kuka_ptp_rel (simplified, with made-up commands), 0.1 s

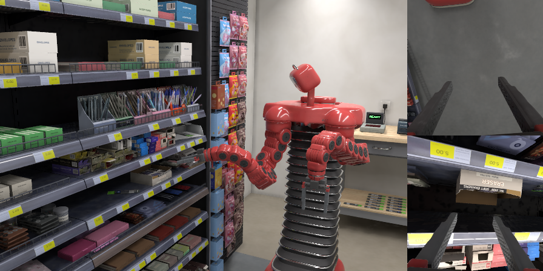R joints 31 15 -28 26 -97 -23 17, 569 -546 108, 23 -94 -25, 97 24 0, 63. L joints 47 37 -29 5 20 -39 19, 655 169 9, 0 0 -100, 0 100 0, 80. Torso joints 480. Camera 2225 481 633, -86 -47 -20, -48 88 0

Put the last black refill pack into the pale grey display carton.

R: PTP_REL {A1 2.80, A2 -0.11, A3 -0.06, A4 -1.17, A5 3.43, A6 0.90, A7 0.66}
